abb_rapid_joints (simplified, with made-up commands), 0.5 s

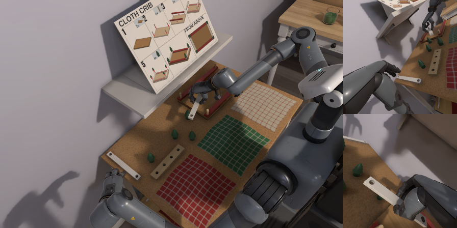R joints 91 69 -99 125 45 -46 77, 575 -67 100, 10 3 -99, 92 37 10, 19, tips 17 30 123, 25 65 124, 6 66 124, -14 42 57. L joints 8 43 41 106 80 -99 -36, 483 487 147, 21 -16 -97, -77 58 -26, 96, tips 17 13 122, 29 -106 123, 6 -107 125, -18 -107 121. Torso joints 554. Base. Camera 15 584 1058, 49 -41 -77, -72 -69 -9
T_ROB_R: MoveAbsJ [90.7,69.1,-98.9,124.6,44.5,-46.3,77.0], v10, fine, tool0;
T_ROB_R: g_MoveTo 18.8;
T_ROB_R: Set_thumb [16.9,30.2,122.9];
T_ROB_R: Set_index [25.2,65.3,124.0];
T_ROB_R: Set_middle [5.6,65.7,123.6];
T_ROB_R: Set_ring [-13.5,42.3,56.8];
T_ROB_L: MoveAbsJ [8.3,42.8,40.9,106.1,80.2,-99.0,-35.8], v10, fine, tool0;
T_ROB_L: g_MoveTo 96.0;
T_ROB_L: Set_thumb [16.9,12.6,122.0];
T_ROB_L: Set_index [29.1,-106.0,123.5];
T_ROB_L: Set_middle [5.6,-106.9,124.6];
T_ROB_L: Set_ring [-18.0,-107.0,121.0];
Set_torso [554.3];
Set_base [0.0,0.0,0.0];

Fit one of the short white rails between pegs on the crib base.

T_ROB_R: MoveAbsJ [96.0,86.2,-105.0,125.0,78.4,-28.5,25.7], v300, fine, tool0;
T_ROB_R: g_MoveTo 4.0;
T_ROB_R: Set_thumb [19.0,48.3,117.0];
T_ROB_R: Set_index [24.4,55.3,121.2];
T_ROB_R: Set_middle [5.6,57.8,120.8];
T_ROB_R: Set_ring [-13.3,41.5,57.3];
Set_base [0.2,0.0,0.0];
